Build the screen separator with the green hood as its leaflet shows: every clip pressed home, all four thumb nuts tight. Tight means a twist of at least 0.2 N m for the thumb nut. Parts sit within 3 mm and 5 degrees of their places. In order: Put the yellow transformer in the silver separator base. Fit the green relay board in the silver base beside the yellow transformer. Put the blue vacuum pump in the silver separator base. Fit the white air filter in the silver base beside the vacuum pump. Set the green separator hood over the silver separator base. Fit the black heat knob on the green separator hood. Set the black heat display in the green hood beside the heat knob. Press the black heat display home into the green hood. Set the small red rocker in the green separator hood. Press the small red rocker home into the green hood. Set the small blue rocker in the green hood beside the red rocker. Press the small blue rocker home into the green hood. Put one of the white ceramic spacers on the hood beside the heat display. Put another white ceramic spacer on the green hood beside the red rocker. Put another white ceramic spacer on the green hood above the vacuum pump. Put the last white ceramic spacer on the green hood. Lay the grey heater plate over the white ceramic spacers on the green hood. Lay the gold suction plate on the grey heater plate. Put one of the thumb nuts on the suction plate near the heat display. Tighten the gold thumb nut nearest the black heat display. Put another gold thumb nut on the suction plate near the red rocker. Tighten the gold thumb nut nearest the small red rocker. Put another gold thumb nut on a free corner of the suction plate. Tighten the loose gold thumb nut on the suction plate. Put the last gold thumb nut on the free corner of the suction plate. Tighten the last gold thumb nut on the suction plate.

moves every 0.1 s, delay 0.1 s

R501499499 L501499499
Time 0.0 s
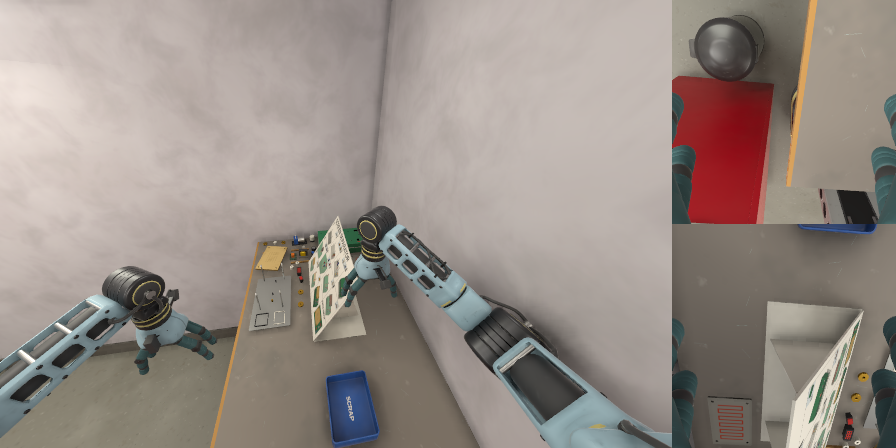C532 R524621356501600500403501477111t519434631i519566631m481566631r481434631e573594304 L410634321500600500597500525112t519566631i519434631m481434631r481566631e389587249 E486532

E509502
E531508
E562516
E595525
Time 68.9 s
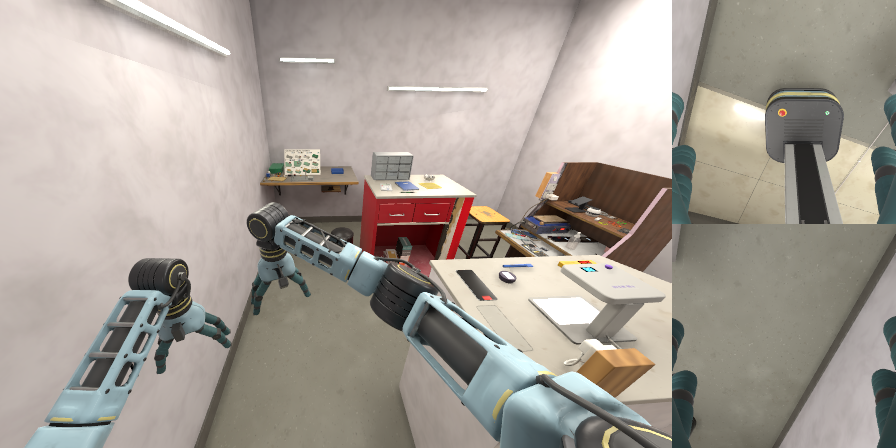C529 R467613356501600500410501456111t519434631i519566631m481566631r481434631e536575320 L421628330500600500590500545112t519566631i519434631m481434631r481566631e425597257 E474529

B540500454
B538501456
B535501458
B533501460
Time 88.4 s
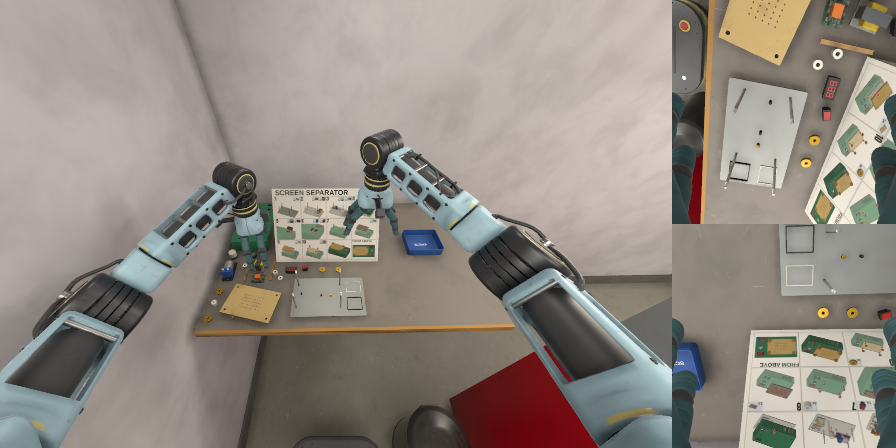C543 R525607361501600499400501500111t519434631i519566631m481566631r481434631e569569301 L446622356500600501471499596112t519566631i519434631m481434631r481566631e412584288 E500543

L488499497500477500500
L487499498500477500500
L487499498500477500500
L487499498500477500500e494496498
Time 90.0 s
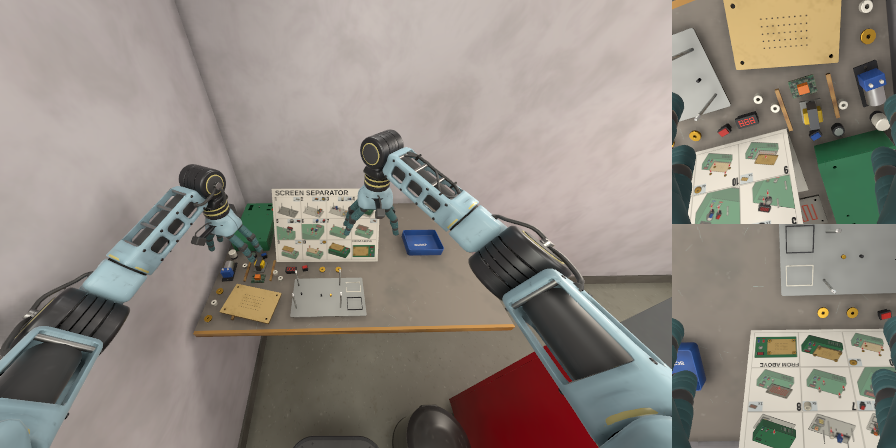C543 R525607362501600499400501500111t519434631i519566631m481566631r481434631e569569301 L429623356500600500403500526112t519566631i519434631m481434631r481566631e406585284 E500543

L489499497500478500500
L492499497500484500500e497497500
L496499498
hold
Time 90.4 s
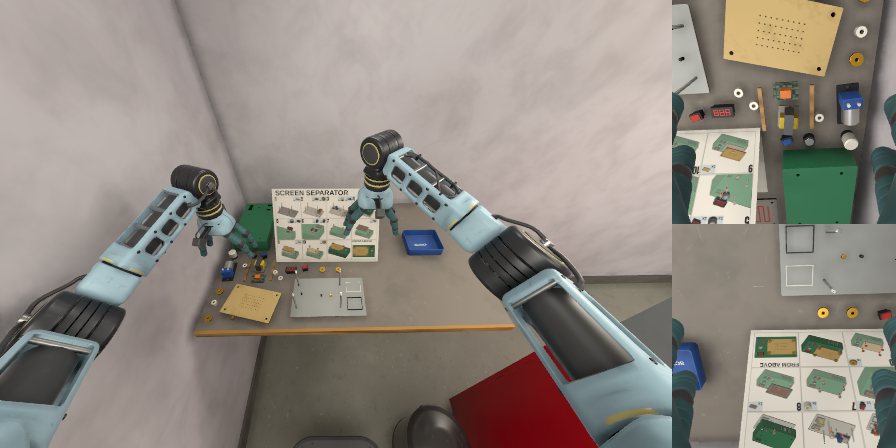C543 R525607362501600499400501500111t519434631i519566631m481566631r481434631e569569301 L425623355500600500400500500112t519566631i519434631m481434631r481566631e404585282 E500543

hold
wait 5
L502499499
hold
hold
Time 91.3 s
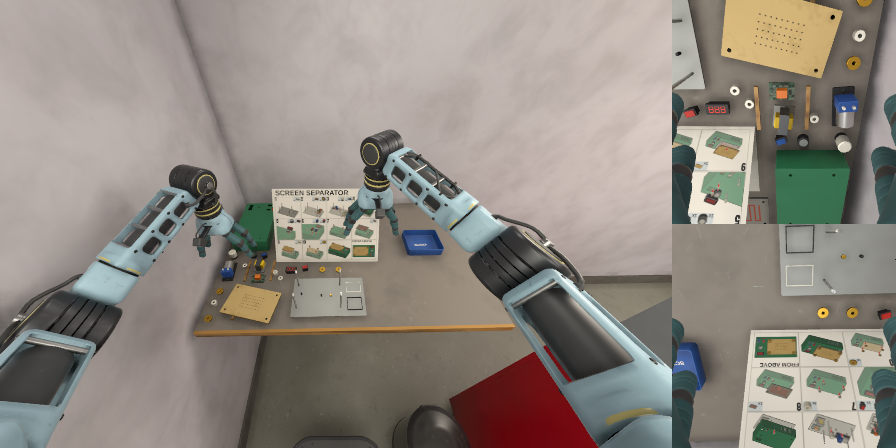C543 R525607362501600499400501500111t519434631i519566631m481566631r481434631e569569301 L425623356500600500400500499112t519566631i519434631m481434631r481566631e404584282 E500543

hold
hold
R513506487
R524513476e535515490
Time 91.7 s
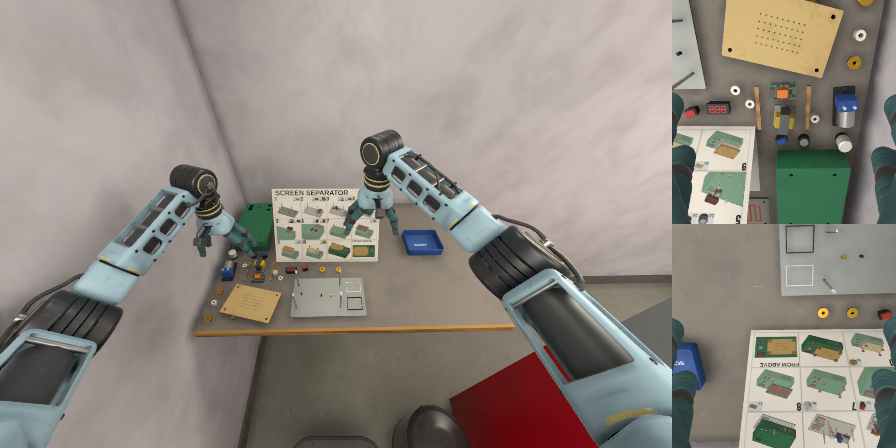C543 R525608361501600499400501500111t519434631i519566631m481566631r481434631e570570301 L425623356500600500400500499112t519566631i519434631m481434631r481566631e405584283 E500543

R533519467 L501499498
R537521463e550517480
R538521462
R537521461
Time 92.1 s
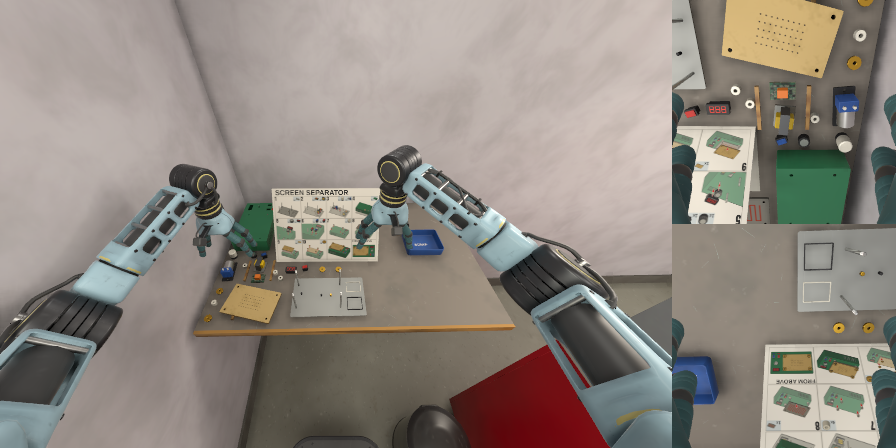C543 R536614351501600501400501500111t519434631i519566631m481566631r481434631e586576295 L425622356500600500400500499112t519566631i519434631m481434631r481566631e404584283 E500543

R537522461
R537522462
R537522462
R537522462
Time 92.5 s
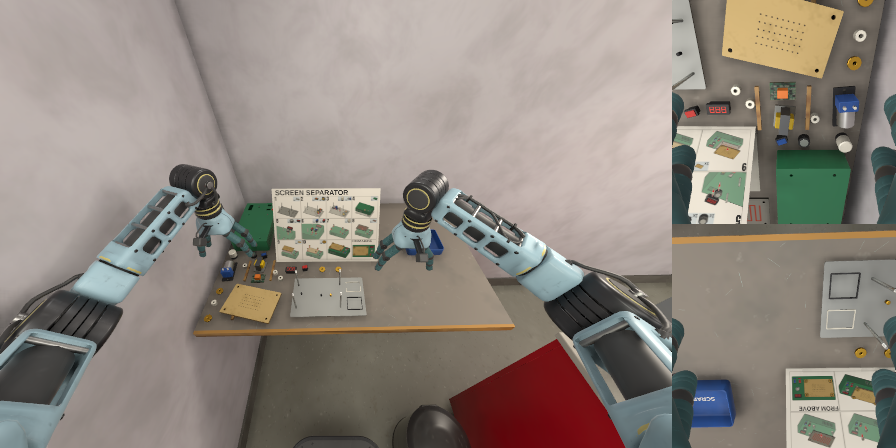C543 R548621339501600500400501500111t519434631i519566631m481566631r481434631e600580284 L425623356500600500400500499112t519566631i519434631m481434631r481566631e404584283 E500543

R537522463
R536521464
R535521464
R533521465
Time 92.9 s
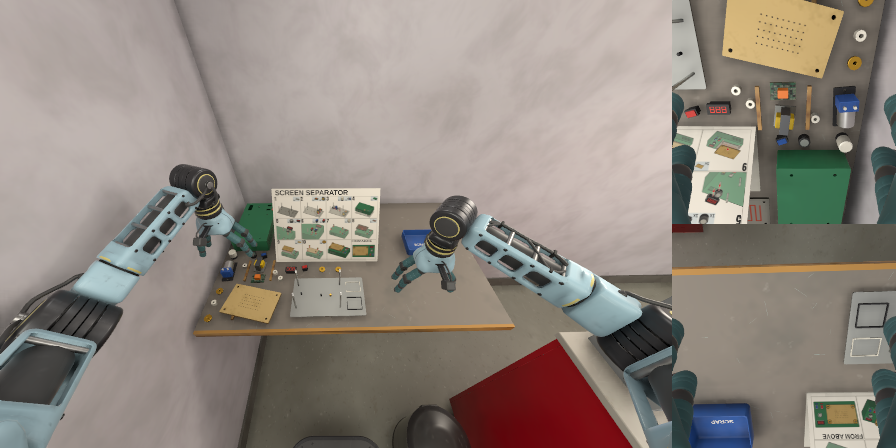C543 R559628328500600500400500500111t519434631i519566631m481566631r481434631e612581272 L425623356500600500400500499112t519566631i519434631m481434631r481566631e404584283 E500543

R524515473
hold
hold
R501500498500500500500
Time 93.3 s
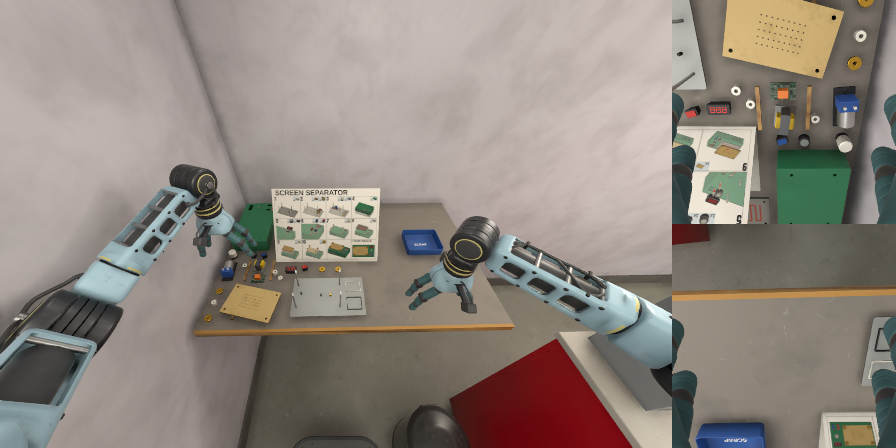C543 R565632322501600500400501500111t519434631i519566631m481566631r481434631e617579266 L425622356500600500400500499112t519566631i519434631m481434631r481566631e404584283 E500543

hold
hold
hold
hold
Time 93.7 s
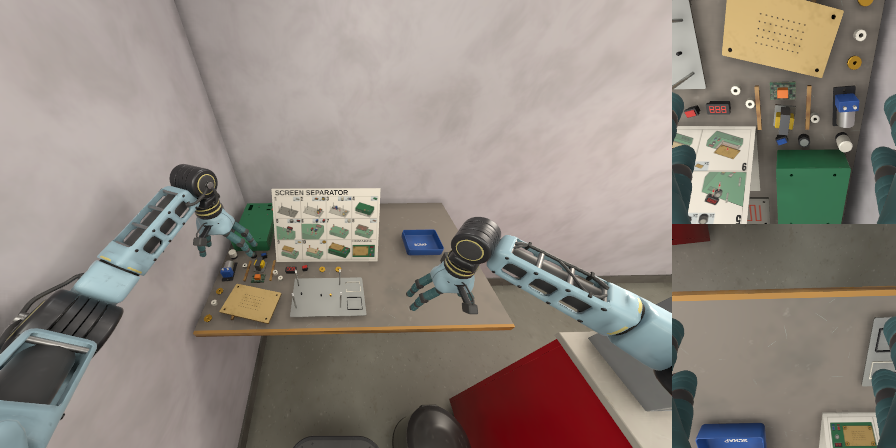C543 R565632321501600500400501500111t519434631i519566631m481566631r481434631e618579265 L425623356500600500400500499112t519566631i519434631m481434631r481566631e404584283 E500543

hold
hold
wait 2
L504501500501502498500
L509505503503506494500
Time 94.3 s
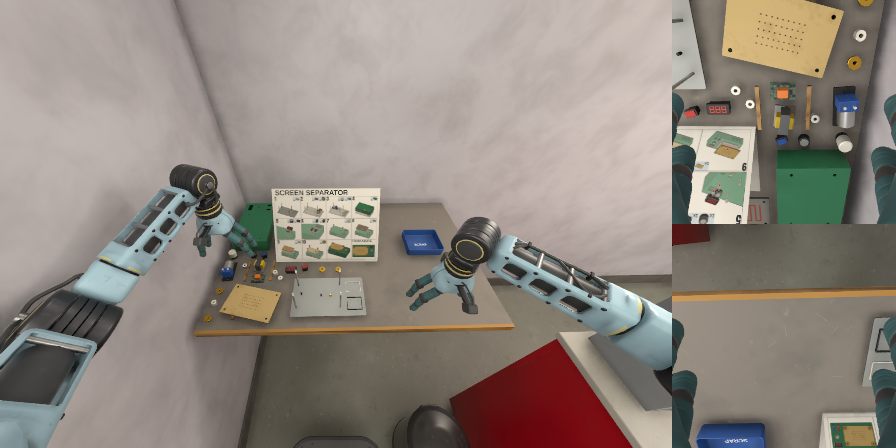C543 R565632321501600500400501500111t519434631i519566631m481566631r481434631e617579265 L425623356500600500400500499112t519566631i519434631m481434631r481566631e404584283 E500543

L517510507507511488500
L525514511511515483500
L532515514516519478500
L538513518522521473500
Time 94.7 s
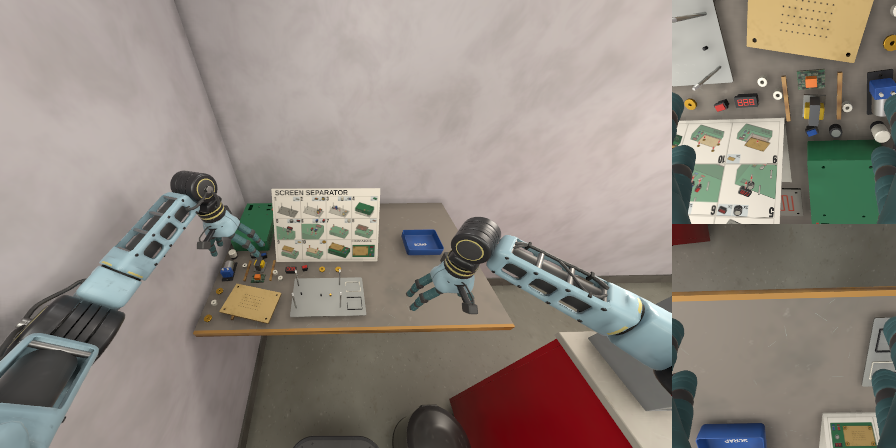C543 R565632321500600500400500500111t519434631i519566631m481566631r481434631e617579265 L433627360517598509402516515112t519566631i519434631m481434631r481566631e404588281 E500543

L542507522528522470500
L545499526536520468500e501523481
L544488529543516467500
L541474531549509467500e502526475
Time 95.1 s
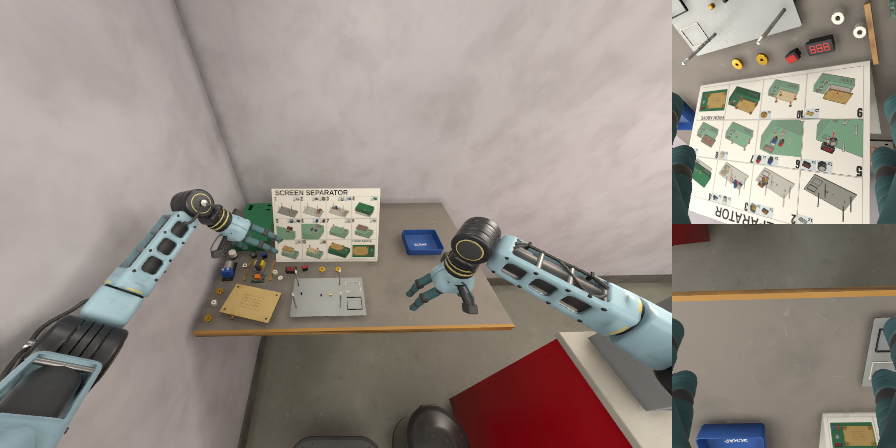C543 R565632321500600500400500500111t519434631i519566631m481566631r481434631e617579265 L446628367548583528416535542112t519566631i519434631m481434631r481566631e405593277 E500543

L535459531553501467500e503527473
L527445528554491467500e505527473
L517435523551481467500e509527472
L504432516545471467500e512527472
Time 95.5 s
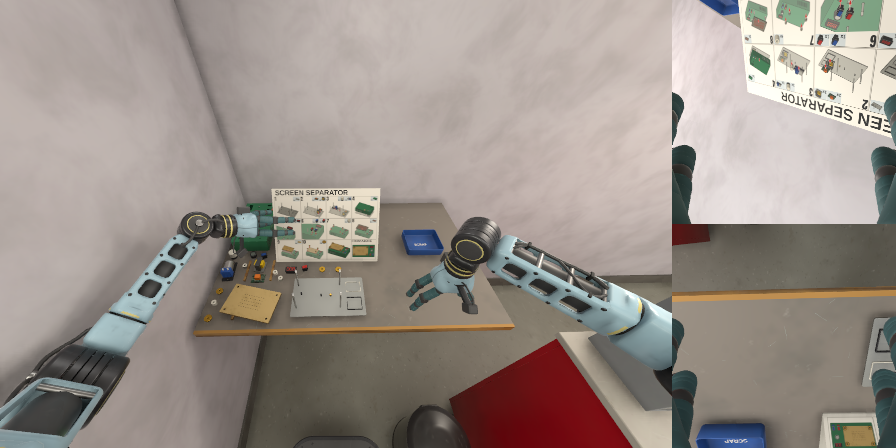C543 R565632321500600500400500500111t519434631i519566631m481566631r481434631e618579265 L459610379571527565430530564112t519566631i519434631m481434631r481566631e406603267 E500543

L490438509535463468500e515527472
L474454501522456469500
L461479494508452472500e520526470
L454507485494451476500e523525469
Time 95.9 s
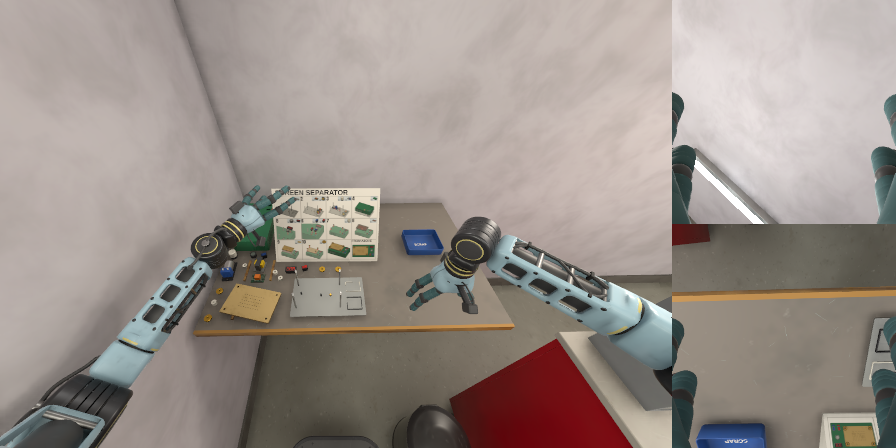C543 R565632321500600500400500500111t519434631i519566631m481566631r481434631e617579265 L455593382544486589419536546112t519566631i519434631m481434631r481566631e408608261 E500543

L454537475479453482500e526525468
L460561463465459489500e525522467
L471577449454468497500e523519467
L484583436446480506500e521515468
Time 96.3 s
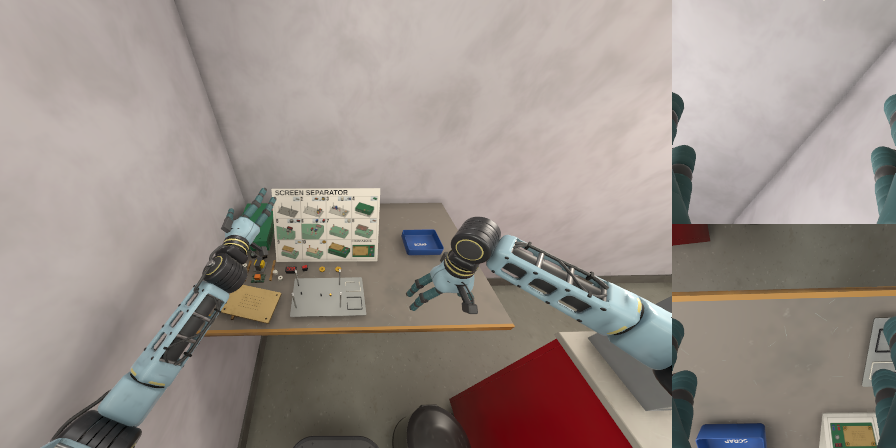C543 R565632321500600500400500500111t519434631i519566631m481566631r481434631e617579265 L439604375494503600417555493112t519566631i519434631m481434631r481566631e414615251 E500543

L496578427443494512500e519512470
L504566424445507515500e517509473
L510552426450517515500e515507476
L512539431457523513500e513505479
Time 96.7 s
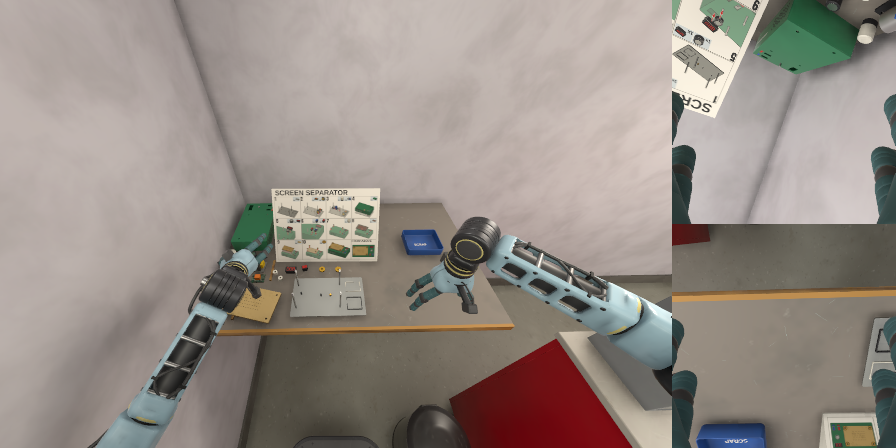C543 R565632322500600500400500500111t519434631i519566631m481566631r481434631e617579265 L437632350483561577411525461112t519566631i519434631m481434631r481566631e420620238 E500543

L513528438464526511500e511504483
L513519445470526508500e510503486
L511513453476525506500e508502489
L509508461481522504500e507502491
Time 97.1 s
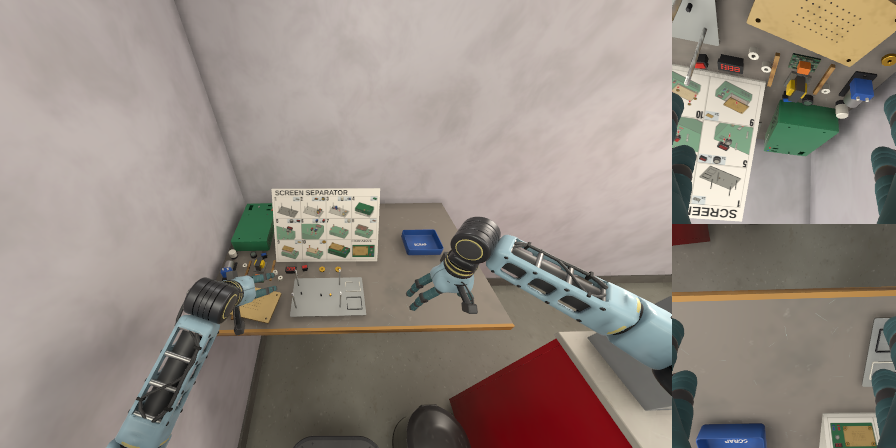C543 R565632322500600500400500500111t519434631i519566631m481566631r481434631e617579265 L441640333493582557402505479112t519566631i519434631m481434631r481566631e423621233 E500543

L507505470486517503500
L505503479490512502500e504501497
hold
hold
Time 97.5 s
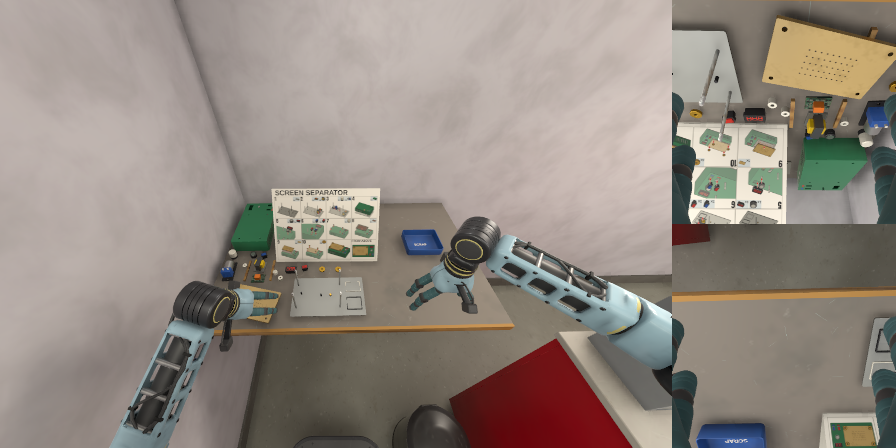C543 R565632322500600500400500500111t519434631i519566631m481566631r481434631e617579265 L444642324499589545400500498112t519566631i519434631m481434631r481566631e424621230 E500543

L500500497
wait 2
R500499498
hold
L498500499
hold
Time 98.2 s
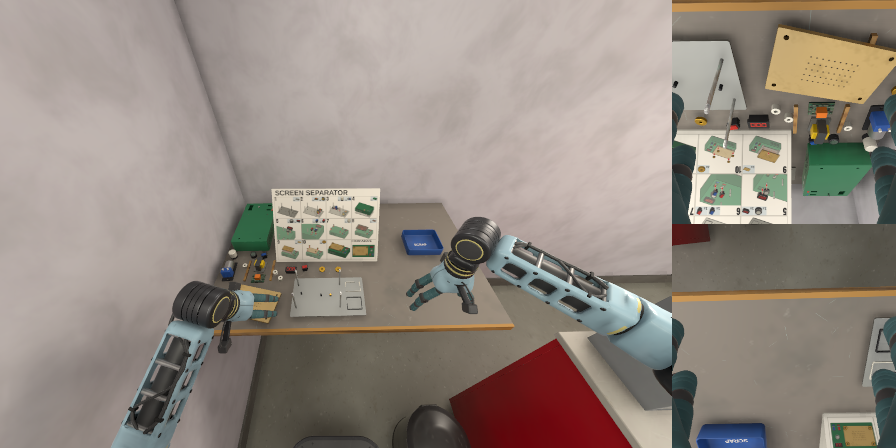C543 R565632322500600500400500500111t519434631i519566631m481566631r481434631e617579265 L444642323500590543400500499112t519566631i519434631m481434631r481566631e425621230 E500543

hold
hold
B501500500
B504500498
